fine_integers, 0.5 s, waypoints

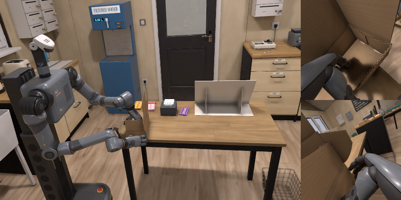R 544 4 855, 6 90 -43, 100 -8 -1, 68, tips 13 2 123, 27 86 125, 6 86 124, -16 86 121. L 480 145 841, -37 9 -92, -91 16 38, 96, tips 17 12 121, 29 -104 124, 6 -108 124, -18 -107 121. Base. Camera 805 -1221 1725, -12 89 -44, 99 9 -8
54387,379,85492,-15966,-14676,-10003,6753,1328,230,12324,2717,8643,12493,560,8623,12442,-1612,8630,12092,48047,14517,84108,18394,-22039,-4595,9600,1724,1201,12139,2888,-10426,12409,560,-10797,12417,-1798,-10680,12075,0,0,0

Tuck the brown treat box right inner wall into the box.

53334,1084,86031,-17044,-16118,-11694,4607,1721,1990,12365,2611,7787,12496,560,8097,12445,-1610,8515,12092,47423,14568,82286,17634,-21582,-5297,9600,1683,1242,12160,2884,-10590,12321,460,-12111,12217,-1813,-10748,12073,0,0,0
